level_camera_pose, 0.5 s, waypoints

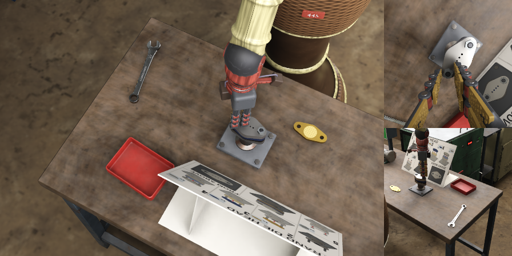R 85 1224 595, 0 100 0, 16 0 -99, 24. Camera 1356, -2 91 42, 100 2 0
R521806399500600500516500401024

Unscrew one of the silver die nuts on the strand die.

R521806399500600500417500445024
